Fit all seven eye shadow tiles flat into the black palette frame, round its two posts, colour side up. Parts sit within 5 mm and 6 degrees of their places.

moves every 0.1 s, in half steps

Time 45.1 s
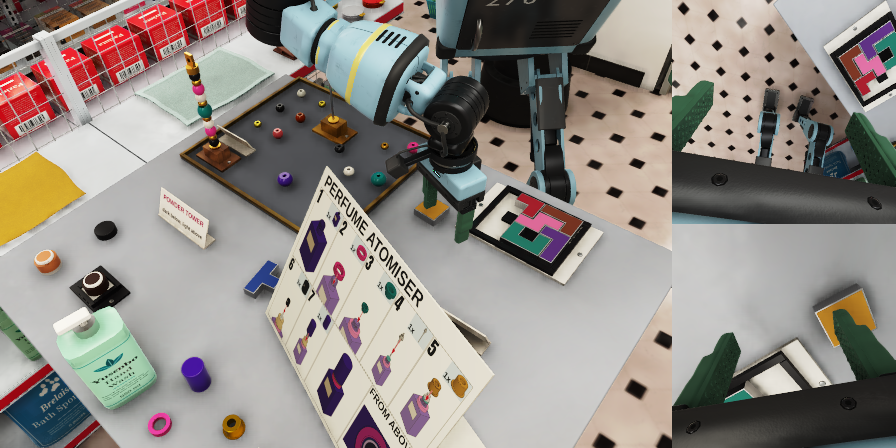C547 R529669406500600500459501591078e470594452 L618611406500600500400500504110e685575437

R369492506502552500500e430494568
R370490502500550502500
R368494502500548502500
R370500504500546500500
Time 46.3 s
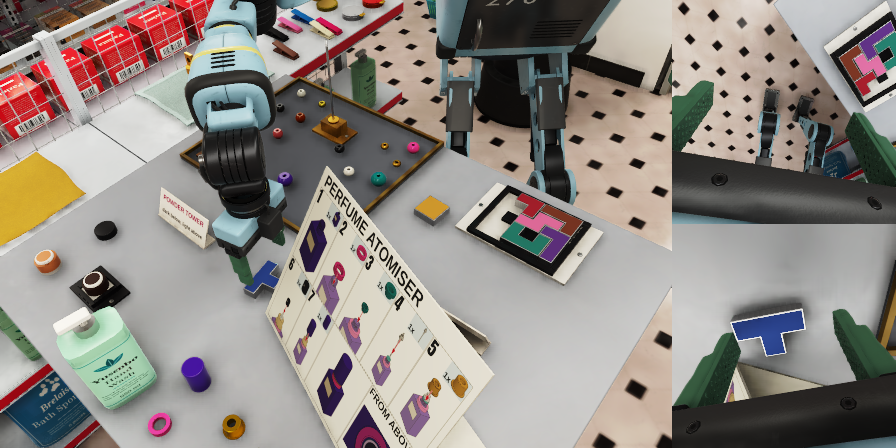C547 R459669388501600501551499586078e459597463 L618611406500600500400500504110e685575437

R493508482498504502500
R498504494
hold
hold
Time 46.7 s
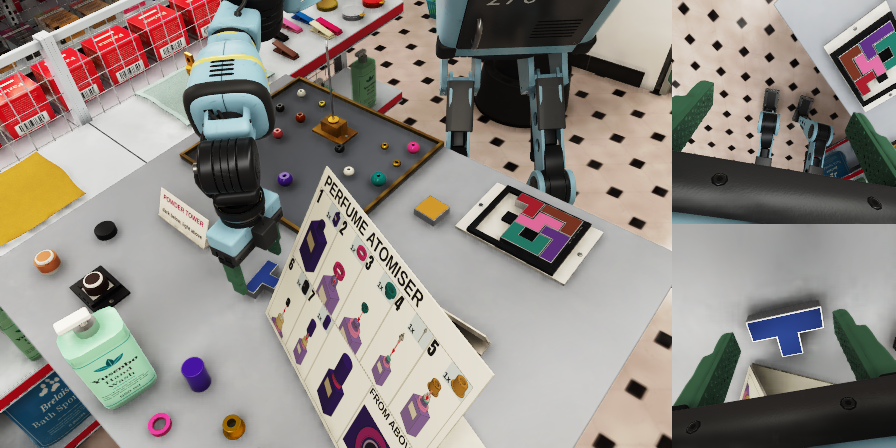C547 R458670386500600500552500585078e461598461 L618611406500600500400500504110e685575437

R502516500
R500530502
R500528502
R500514498
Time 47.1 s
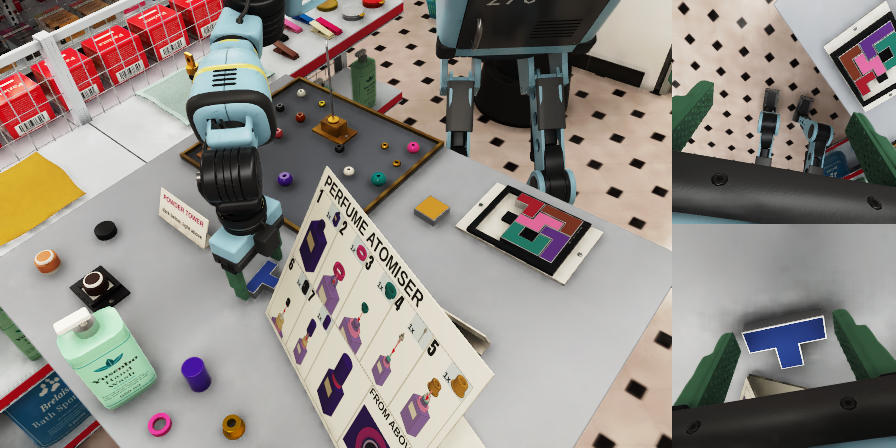C547 R458675386500600500552500585078e461600461 L618611406500600500400500504110e685575437

R502504498
hold
R500498500500500500475
hold
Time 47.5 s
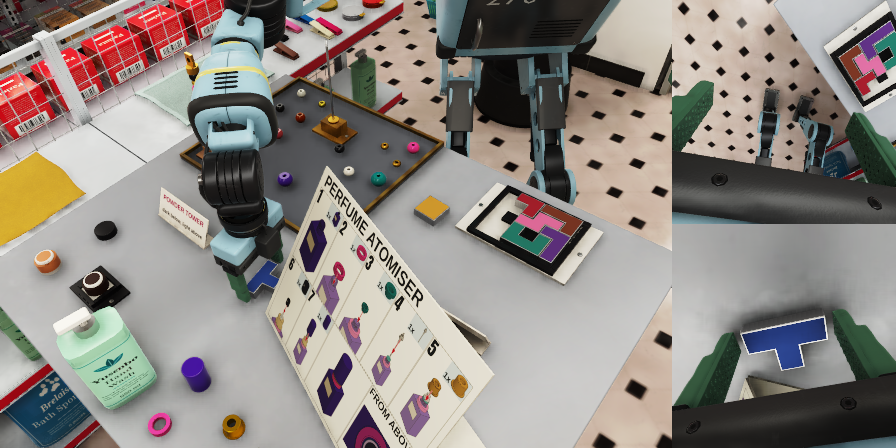C547 R458675386500600500552500585071e461601460 L618611406500600500400500504110e685575437

R500500500
hold
hold
hold
R500484500
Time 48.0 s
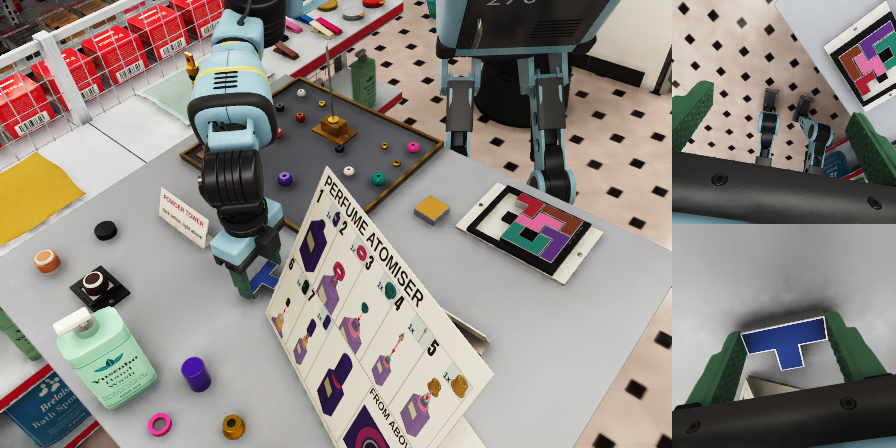C547 R458675386500600500552500585065e461601460 L618611406500600500400500504110e685575437

R500468502
R506464508500502500500
R515472521500506500500
R532474540500512500500
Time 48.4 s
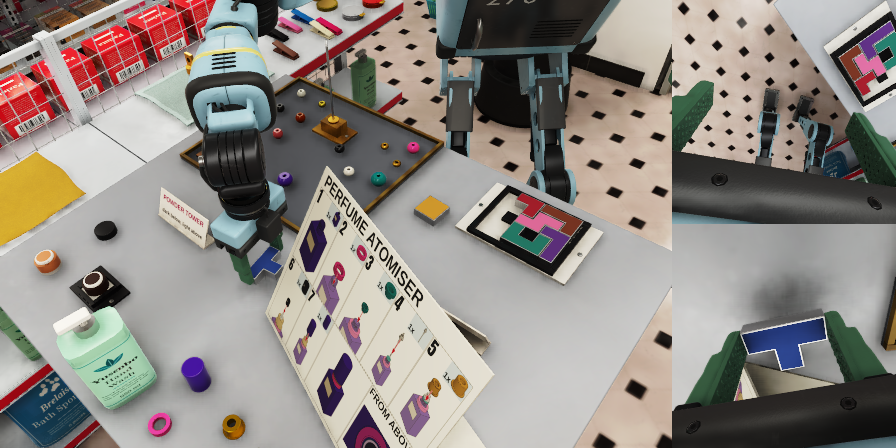C547 R460668389500600500555500584065e459597463 L618611406500600500400500504110e685575437

R553474559500520500500
R582478567500524498500e469474544
R604484564500524498500e482478527
R619492551502522500500
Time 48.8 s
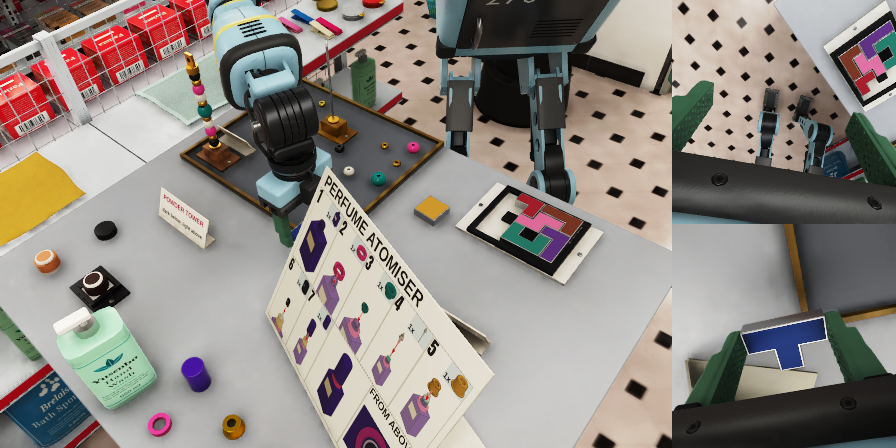C547 R479664402499600499568501573065e452592473 L618611406500600500400500504110e685575437

R626498541502520498500
R628500534500516498500
R628504534500512498500e528494460
R628506530
